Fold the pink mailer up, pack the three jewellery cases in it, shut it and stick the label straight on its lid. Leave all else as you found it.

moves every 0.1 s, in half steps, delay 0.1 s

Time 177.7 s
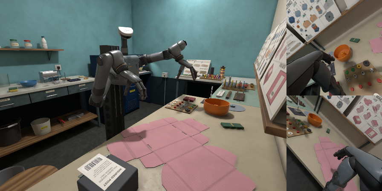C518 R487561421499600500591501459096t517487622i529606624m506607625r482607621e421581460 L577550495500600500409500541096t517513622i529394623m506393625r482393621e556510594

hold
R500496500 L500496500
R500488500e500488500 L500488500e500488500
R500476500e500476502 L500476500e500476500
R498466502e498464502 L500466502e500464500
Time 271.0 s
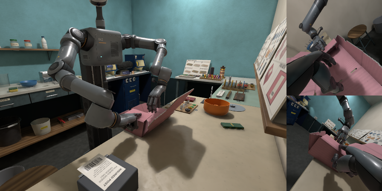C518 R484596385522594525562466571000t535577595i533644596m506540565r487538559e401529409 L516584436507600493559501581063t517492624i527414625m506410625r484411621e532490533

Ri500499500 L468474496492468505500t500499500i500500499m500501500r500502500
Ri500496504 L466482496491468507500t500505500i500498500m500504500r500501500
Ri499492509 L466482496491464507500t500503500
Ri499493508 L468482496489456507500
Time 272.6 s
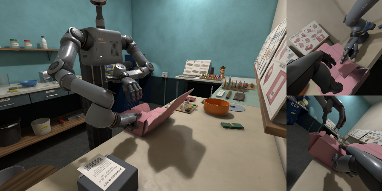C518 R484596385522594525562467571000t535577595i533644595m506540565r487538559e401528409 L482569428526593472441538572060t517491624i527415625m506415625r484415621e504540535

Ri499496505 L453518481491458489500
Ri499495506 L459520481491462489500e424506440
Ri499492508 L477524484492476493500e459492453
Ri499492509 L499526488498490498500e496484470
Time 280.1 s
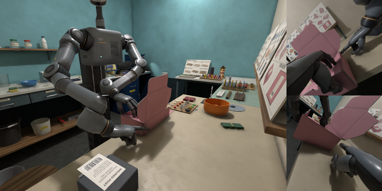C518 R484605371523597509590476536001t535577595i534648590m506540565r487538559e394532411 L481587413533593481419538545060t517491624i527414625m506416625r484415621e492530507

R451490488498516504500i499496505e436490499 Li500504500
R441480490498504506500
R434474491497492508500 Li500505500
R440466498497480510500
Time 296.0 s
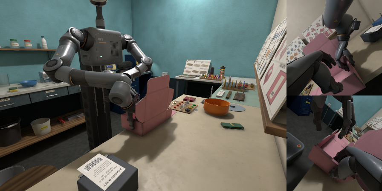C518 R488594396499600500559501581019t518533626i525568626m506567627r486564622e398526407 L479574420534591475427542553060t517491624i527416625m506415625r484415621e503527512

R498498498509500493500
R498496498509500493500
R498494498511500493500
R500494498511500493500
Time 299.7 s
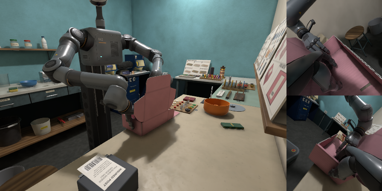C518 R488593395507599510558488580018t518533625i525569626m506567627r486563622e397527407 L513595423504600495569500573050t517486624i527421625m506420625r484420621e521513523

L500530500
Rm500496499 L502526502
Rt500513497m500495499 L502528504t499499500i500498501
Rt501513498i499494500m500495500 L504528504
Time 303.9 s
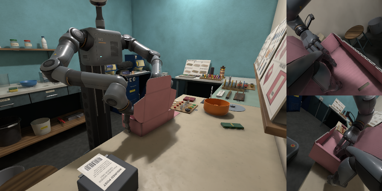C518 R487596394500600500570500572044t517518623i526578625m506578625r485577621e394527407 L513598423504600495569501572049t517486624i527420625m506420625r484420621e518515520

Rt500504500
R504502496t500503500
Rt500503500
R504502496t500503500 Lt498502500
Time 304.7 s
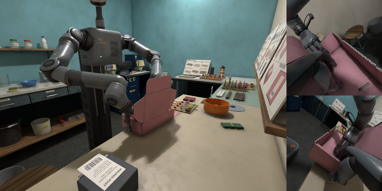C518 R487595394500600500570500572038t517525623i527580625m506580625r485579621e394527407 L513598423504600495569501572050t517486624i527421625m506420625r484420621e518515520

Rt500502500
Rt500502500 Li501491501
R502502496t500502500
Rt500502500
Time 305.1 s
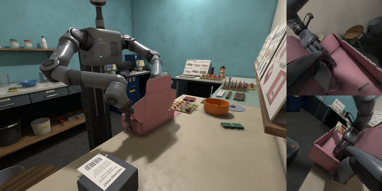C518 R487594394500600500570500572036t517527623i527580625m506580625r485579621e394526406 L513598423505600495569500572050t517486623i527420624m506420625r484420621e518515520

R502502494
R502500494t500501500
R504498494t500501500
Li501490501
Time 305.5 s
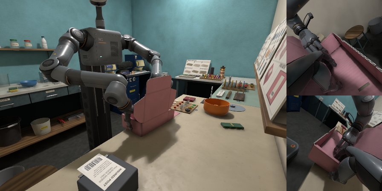C518 R487594394500600500570500572034t517529623i527580625m506580625r485579621e394526406 L513598423504600495569501572050t517486623i526421625m506420625r484420621e518515520

R502502496t500504499i500496500m500498500r500499500
Rt501515495i499489499m500494499r500497500 Li501490500
Rt503526489i499482497m500490498r500495499 Li501489500
R502504494t503526488i499482496m500490497r500495499
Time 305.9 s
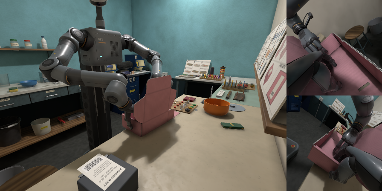C518 R487593394500600500570500572028t517534622i526578625m506579625r485578621e394526406 L513598423504600494569502572049t517486623i526421625m506420625r484420621e518515520

Rt503522490i499483496m500491498r500495499 Lt498504501
Rr500496500
Ri499483496
Rt503523489m500492498r500497500
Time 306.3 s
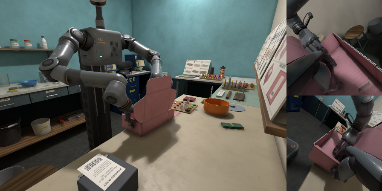C518 R487593394500600500570500571015t517541620i526572624m506573623r485573620e394526406 L513598422504600495569501572052t517487624i527418625m506420625r484420621e518515520

Ri499484495r500497500 Lt499502500i501495500
Lt500496499i500501499m500502499
Rt504523489i499485496m500493499r500496499 Lt500492498i500504499m500503499
Rm500494499 Lt500489499i500506500
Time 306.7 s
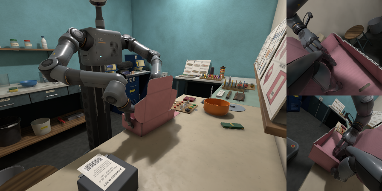C518 R486593394500600500570500571010t517543620i526569623m506570623r485570621e393526406 L512598422504600495569501572052t517487624i527418625m506420625r484420621e518515520

Ri499486497m500494499r500497500 Lt500489499
Rt504521490m500495499r500498500 Lt500491499i500504500
Ri499487496r500498500 L506528506t501494500m500499500
R510502501t504522489m500494498r500497500 Lt501496500i500503500
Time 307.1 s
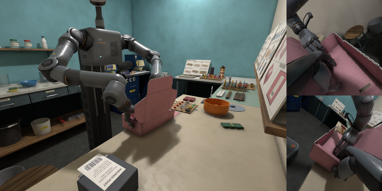C518 R486593393500600500570500571004t517545620i525565624m506566623r486567620e393526406 L512598422504600495569501572049t516486623i527419624m506423624r484420621e518515520

Ri499486495 Lt501498500i500503500m500498500
R508500501t504523488
R506500498r500496499 Lt501499501i500502501
R502498496 L504528504
R502498496
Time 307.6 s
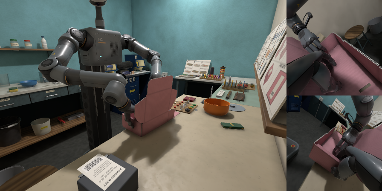C518 R486593393500600500570500572004t517545620i525565624m506566623r486567621e393526406 L512599422504600495569501572050t516486623i527419624m506421624r484420621e518515520

R504498496m500494498 L506528506i500501500
hold
hold
hold
hold
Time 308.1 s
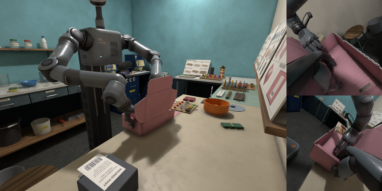C518 R486593393500600500570500572004t517546620i525565624m506566624r486567621e393526406 L512598422505600495569500572050t516485624i527419624m506421624r484420621e518515520

L503492508t501500500
L501456510
L493424508500496500500t500501500
L481416513502490498500e536446529
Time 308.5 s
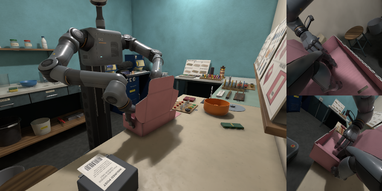C518 R487593392500600500570500572004t517546620i525566624m506566624r486566621e393526406 L513592423505600496569500573049t517485624i527420624m506421624r484420621e521513522

L469420516506484498500
Rt504521489m500493498r500495499 L463428515508476501500
R502502496500496500500 L463446509506466500500
R508502497500490500500 L462462501502458502500
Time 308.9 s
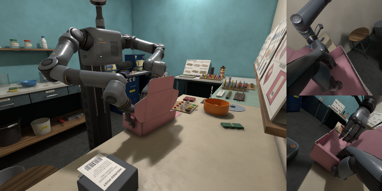C518 R486593393500600500570500572004t517546620i525566624m506566624r486566621e393525406 L506575427506600501557496582049t517486624i527420624m506421624r484420621e528501529

R510500497500488500500 L462478495496454504500
R508500497500488500500 L465490491494454504500
R506500496500488500500 L467494492492454503500
R508500497500488500500 L467494490492454503500
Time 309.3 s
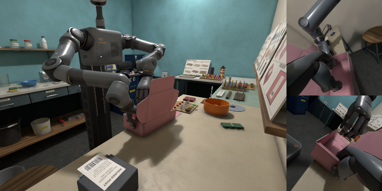C518 R488593392500600500563500578004t518546620i525566624m506566624r486564620e397525406 L498571425504600500526499597049t517486624i527420624m506421624r484420621e529501532

R508500497500488502500 L467496488492454503500
R508500497498490500500t502521489i499484495r500496499 L467496486492452503500
R504500498498494500500 L467498484494452502500
L467500482494454502500
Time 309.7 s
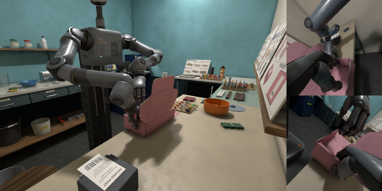C518 R490593391500600500556500583004t518546620i525566624m506565624r486564620e402524406 L490570422502600495490505599049t517486624i527420624m506421624r484420621e525514533

L469504480496454502500
L470508478496454502500e459532457
L470510474498454502500
L472512472500454502500
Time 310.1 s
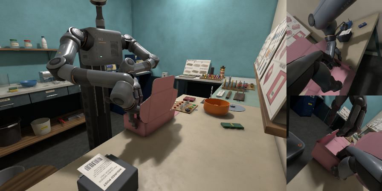C518 R490593391500600500556500583004t518546620i525567624m506565624r486564620e403524406 L484571418502600492456508589049t517486624i527420624m506421624r484420621e516523525

L472512470500454502500
R500500500 L470514470500452502500
L470516468500452500500
L474514470500458500500e440494444
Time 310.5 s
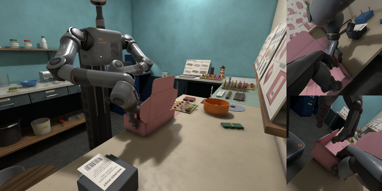C518 R490593391500600500556500583004t518546620i525567624m506565624r486564620e403524406 L477573411503600493427507567049t517486624i527420624m506421624r484420621e503528513

L483508483500474500500e471486464
hold
Rt502521490r500495498
L502500502
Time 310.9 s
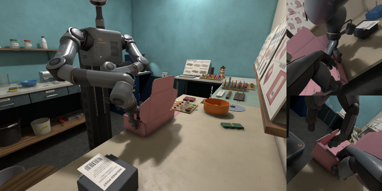C518 R490593391500600500556500583004t518546620i525566624m506565624r486564620e403524406 L474575408504600494416507555049t517486624i527420624m506421624r484420621e494527505

Rt501517492i499487496r500496498
Rt500512495i500490498m500496499r500497499
Rt500508497i500492499m500497499r500498499
Rt499505498i500494499m500498499
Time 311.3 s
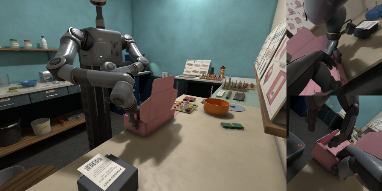C518 R490593391500600500556500583004t518546621i525567624m506566624r486564620e403524406 L474575408504600494417507555049t517486624i527420624m506421624r484420621e494527505

Rt499504498i500494498m500499499r500499499
Rt499503499i501495499
Rt499505499i500495499r499500500 L500500500
Rt499504499i500496499m500499500r500501500
Ri500496499
R500502500i500496499
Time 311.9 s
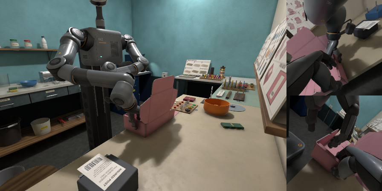C518 R490593391500600500556500583006t517544622i525567625m506566624r486564620e403524406 L475575408504600494417507555049t517486624i527420624m506421624r484420621e494527505

R498502498i500495499r500501501
Ri500495499
Ri500495499
Ri500495499r500499500
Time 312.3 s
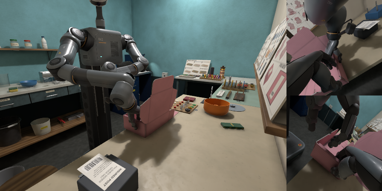C518 R490593391500600500556500583006t517544622i525567625m506566624r486566621e403524406 L475575408504600494417507555049t517486624i527420624m506421624r484420621e494527505

Rt500503499i500495499
Ri500495499 L504504504
Ri500495499 L507508509
L509512511
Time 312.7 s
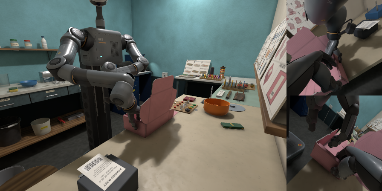C518 R490593391500600500556500583006t517544622i525567625m506566624r486565621e403524406 L475575408504600494417507555049t517486624i527420624m506421624r484420621e495527505

L507514511
L506516506
L504516502
L500516500
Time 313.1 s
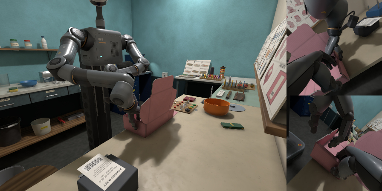C518 R490593391500600500556500583006t517544622i525566625m506566624r486565621e403524406 L476578410504600494417507555049t517486624i527420624m506421624r484420621e496529508

L500514500
L500514500
L500516500
L500516500
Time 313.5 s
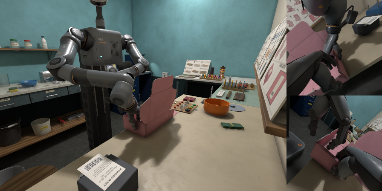C518 R490593391500600500556500583006t517544622i525567625m506566624r486565621e403524406 L477581410504600493417507555049t517486624i527421624m506421624r484420621e495529508

L500516500502500502500i500499501
hold
Rt501505499i500496499r500499500
Ri500496499
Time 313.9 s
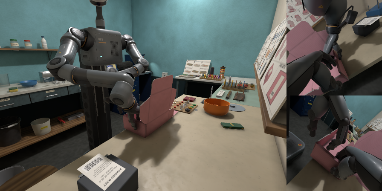C518 R490593391500600500556500583006t516543622i525566625m506566624r486565621e403524406 L476581410505600492417509555049t517486624i527420624m506421624r484420621e495530508

Rt501505498i500496499
Rt501506498m500498500
Ri500495499r500499500
Rt500503499i500498499m500499500
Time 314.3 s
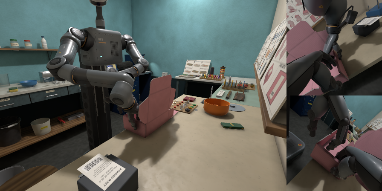C518 R490593391500600500556500583006t516543622i525566625m506566624r486564621e403524406 L476581410505600492417509555049t517486624i527420625m506421624r484420621e495530508

Rt500500501i500501500m500501500r500501500
Rt500499500 L500518498i500499501
Rt500498500i500502500m500502500r500502500
Rt500498499i500502500m500503500r500503500 L500520498
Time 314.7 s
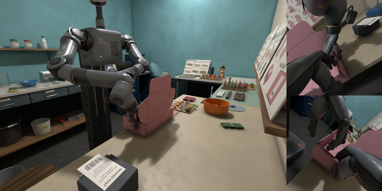C518 R490593391500600500556500583008t516542623i525567625m506566624r486565621e403524406 L476581410505600491417509555049t517486624i527420625m506421624r484420621e495530508

Rt500498500i500503500m500504500r500504500 L502522498
Rt501485500i501508500m500509500r499508500 L502524500
Rt501482500i501505500m500506500r499506500 L504526500
Rt501486500i500502500m500503500r500502500 L504526500
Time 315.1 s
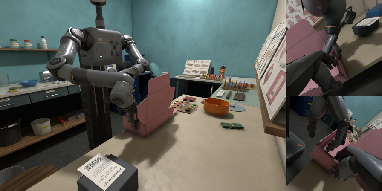C518 R490593391500600500556500583017t516537623i526571625m506571624r485569621e403524406 L476581409505599491417509555049t517486624i527420625m506421624r484420621e495530508

Ri500498500m500498500
Rt500498501i500497500m500497500r500498500
Rm500497500
hold
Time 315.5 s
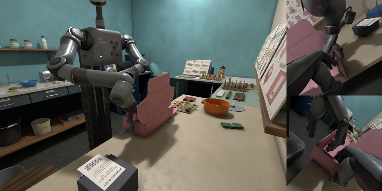C518 R490593391500600500556500583033t517523623i526572625m506573624r485571621e403524406 L476582409505599490417510555049t517486624i527420625m506421624r484420621e494530508

Ri500499500
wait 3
R502504496
R504506494
hold
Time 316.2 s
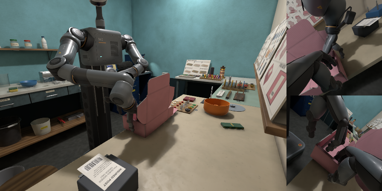C518 R490593391500600500556500583032t517523624i526570625m506571624r485571621e403524406 L476582409505599490417510555050t517486624i527420625m506421624r484420621e495530508

R504504494
Li500501500
hold
hold
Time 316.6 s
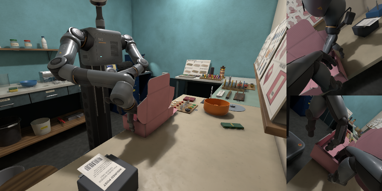C518 R490593391500600500556500583032t517523624i526570625m506571624r485571621e404524406 L476582409505599490417510555050t517486624i527420625m506421624r484420621e495530508

L504510500
L504488502
L515472515
L529464536504502502500e544492529
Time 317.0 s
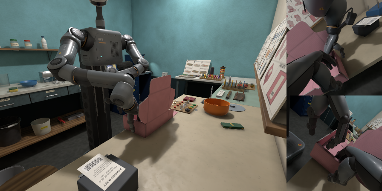C518 R491594390500600500556500583032t517523624i526570625m506571624r485571621e404525406 L476580410504600493417508555049t517486624i527420625m506421624r484420621e495530508

L544476561504504502500e557496550
L557488576506506500500e559502568
L560498581506506500500e557502578
L561504579506504502500e552498584
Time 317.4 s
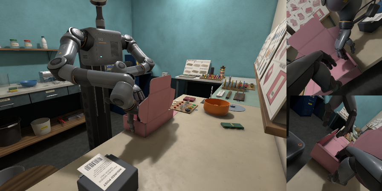C518 R490593390500600500556500583032t517523624i526570625m506571624r485571621e404524406 L487575424503600495419506558049t517486624i527421625m506421624r484420621e506530519

L547520568504504502500e537500573
L530540550504502500500
L512554531
L499560516
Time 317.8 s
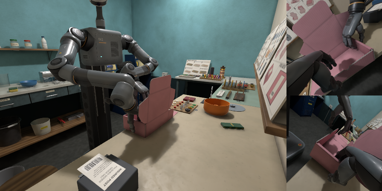C518 R491593390500600500556500583032t517523624i526570625m506571624r485571621e404524406 L496581437502600498420503560049t517486624i526421625m506421624r484420621e514530534

L496544506
L496518500
hold
hold
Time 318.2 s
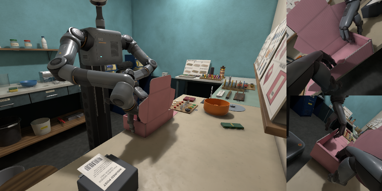C518 R490593390500600500556500583032t517523624i526570625m506571624r485571621e404524406 L495589438502600498420503560049t517486624i526421625m506421624r484420621e513533536

hold
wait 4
R498482506t500496500i500504500m500503500r500504500
R495464510t500491500i501509500m500509500r499509500
R493452512 L494500502
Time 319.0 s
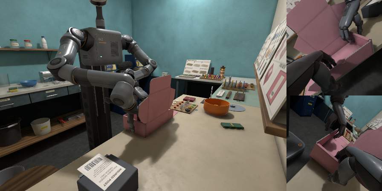C518 R490592391500600500556500583033t517522624i526571625m506571624r485572621e403524406 L495589438502600498420503560049t517486624i526421625m506421624r484420621e513533536

R491446513 L486498505
R489442513i500502500e475478486 L481498509
R489446511e477478486 L483500509
R493466508 L483502507
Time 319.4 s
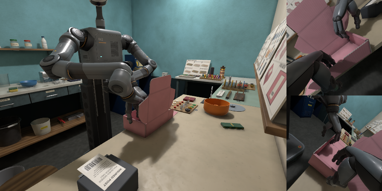C518 R489580393500600499556501583049t517514624i526579625m506580624r484580621e397521403 L493588439503600498420503560049t517486624i526421625m506421624r484420621e512533536

L483502507
L483500507m500500501
L481500509e498500498
L481500509
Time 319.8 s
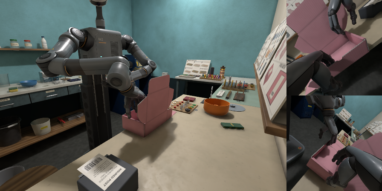C518 R488576394500600500556500583049t517514624i527580625m506580624r484580621e395519402 L489588441503600498420503560049t517486624i527421625m506420624r484420621e511535537

R502500506 L485496507
R512502525500502498500 L500478502
R523502546498504496500 L516458497
R528502556496504496500 L529444510500502500500
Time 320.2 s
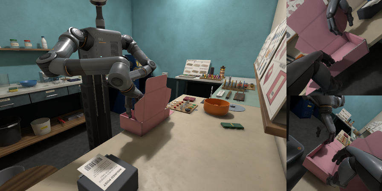C518 R489576396500600500557500582049t517514624i527580625m506580624r484580621e395520402 L487586442503600498420503560049t517486624i527421625m506420625r484420621e511534537

R528506556496504496500 L536440529502508502500e538470535
R523520546498502496500 L545454543506522504500e548458558
R516538531498502496500 L551474548510536507500e549450576
R507554515 L549488550512544507500e542446579
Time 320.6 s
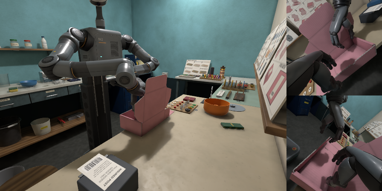C518 R495578407503600498559500581049t517514624i527580625m506580624r484580621e396523404 L495575447501600500425501566049t517486624i527421625m506420625r484420621e519528544

R502560504 L547494547510544507500e535442577
R500562500 L543498549509544509500
R500562500 L540502557509544509500
R500552500 L533510567508544507500
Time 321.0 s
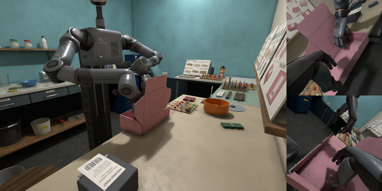C518 R496591409504600497559500580049t517514624i527580625m506580624r484580621e398528408 L505573459497600508452491587049t517486624i527421625m506420625r484420621e527515561

R500538500 L525518576504544504500
R500528500 L514526585502542502500
R498522502 L504534590500540500500
R496524500 L500540590500538500500
